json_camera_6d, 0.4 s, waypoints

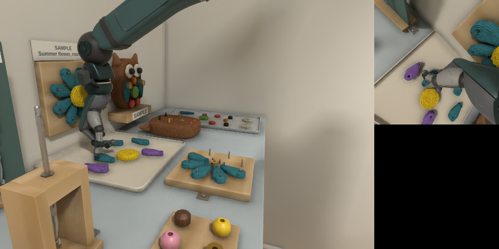R -190 58 579, 55 83 6, -78 49 39, 0, tips 56 53 112, 21 42 63, 5 40 110. Base. Camera 259, 3 -96 -29
{"arm": {"position": [-0.190, 0.058, 0.579], "rotation": [-0.292, 0.264, -0.919, -0.782, 0.487, 0.389], "gripper": 0.000, "thumb": [0.056, 0.053, 0.112], "index": [0.021, 0.042, 0.063], "middle": [0.005, 0.040, 0.110]}, "base": [0.000, 0.000, 0.000]}

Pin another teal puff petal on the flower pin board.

{"arm": {"position": [-0.192, 0.058, 0.579], "rotation": [-0.298, 0.264, -0.917, -0.781, 0.485, 0.394], "gripper": 0.000, "thumb": [0.057, 0.052, 0.113], "index": [0.021, 0.041, 0.064], "middle": [0.005, 0.040, 0.109]}, "base": [0.000, 0.000, 0.000]}
